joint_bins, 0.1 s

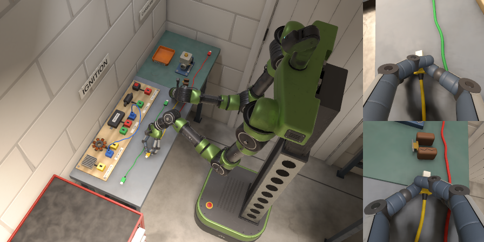R joints -20 6 94 -38 -73 167, 539 -223 19, -1 -72 -69, -94 -22 25, 0, tips 0 -11 143, 12 -4 141, -12 17 147. L joints -19 6 94 -37 -72 166, 545 224 20, 0 72 -70, 94 -24 -25, 0, tips 0 8 142, 12 5 140, -12 -18 147. Torso joints 638. Base. Camera 138 982 1631, 17 -52 -84, -92 -39 6

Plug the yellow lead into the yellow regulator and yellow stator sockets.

128 128 127 128 128 128 0 128 128 128 128 127 128 128 128 128 128 128 128 128 128 128 0 128 129 129 128 128 128 128 128 128 128 128 128 128
